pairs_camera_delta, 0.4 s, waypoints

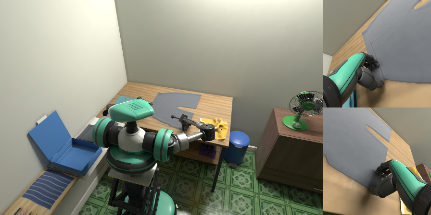R 212 182 1744, 3 79 61, 42 -57 71, 45, tips 15 17 124, 21 77 125, 4 77 125, -12 78 122, -28 80 109. L -138 33 1955, 3 79 61, -36 58 -73, 45, tips 15 -17 124, 21 -76 125, 4 -77 125, -12 -77 122, -27 -79 109. Base. Camera 1238, -3 -79 -61

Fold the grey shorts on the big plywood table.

R: position x=+1 y=+7 z=+5 rotation rx=-0.1 ry=+0.1 rz=+0.0 grip=+1 thumb thumb_x=+0 thumb_y=+0 thumb_z=+0 index index_x=+0 index_y=+0 index_z=+0 middle middle_x=+0 middle_y=+0 middle_z=+0 ring ring_x=+0 ring_y=-1 ring_z=+0 little little_x=+0 little_y=+0 little_z=+0 | L: position x=+0 y=+6 z=+4 rotation rx=-0.3 ry=+0.2 rz=+0.4 grip=+1 thumb thumb_x=+0 thumb_y=+0 thumb_z=+0 index index_x=+0 index_y=+0 index_z=+0 middle middle_x=+0 middle_y=-1 middle_z=+0 ring ring_x=+0 ring_y=+0 ring_z=+0 little little_x=+0 little_y=+0 little_z=+0 | base forward=+0 left=+0 turn_left=+0.0
